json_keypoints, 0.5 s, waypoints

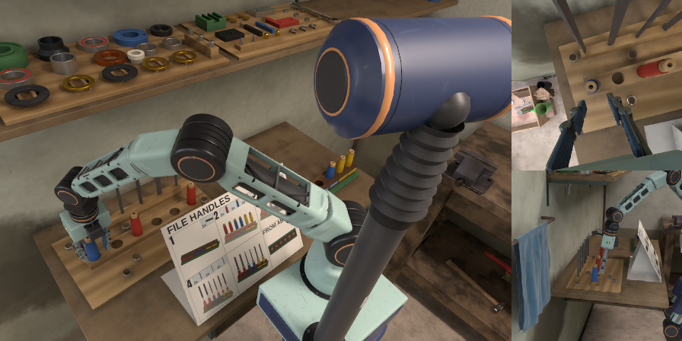R 492 421 106, 16 1 -99, 12 -99 1, 49. Base. Camera -199 480 942, 57 -50 -65, -60 -80 9
{"arm": {"points": [472.4, 420.4, 224.1, 487.9, 455.4, 105.3, 495.9, 387.3, 106.1]}, "base": [0.0, 0.0, 0.000]}

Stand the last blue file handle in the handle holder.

{"arm": {"points": [501.5, 421.9, 203.1, 517.7, 458.0, 84.8, 525.9, 390.0, 85.0]}, "base": [0.0, -0.1, 0.000]}
